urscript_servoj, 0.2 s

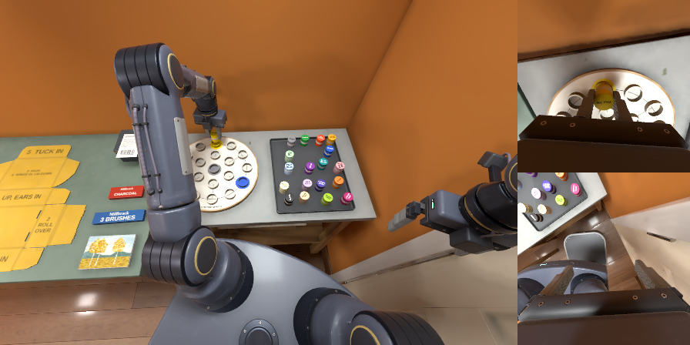R joints -20 -16 -2 120 -20 83 21, 261 -228 314, 0 0 -100, 0 -100 0, 110. L joints 13 44 -16 80 -9 50 -8, 514 412 67, 0 0 -100, 20 -98 0, 31. Torso joints 530. Base. Head 22 58. Camera 36 26 729, 49 20 -85, 38 -93 0
servoj([-0.3404, -0.2808, -0.0300, 2.0946, -0.3424, 1.4471, 0.3752]) # right
rq_move(0) # right
servoj([0.2309, 0.7635, -0.2841, 1.3881, -0.1599, 0.8717, -0.1327]) # left
rq_move(184) # left
set_torso([0.530])
set_base([0.000, 0.000, 0.0000])
set_head([0.3862, 1.0145])

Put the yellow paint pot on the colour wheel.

servoj([0.2353, 0.7741, -0.2836, 1.3936, -0.1594, 0.8552, -0.1325]) # left
rq_move(207) # left
set_base([0.000, 0.000, -0.0003])
set_head([0.3851, 1.0142])
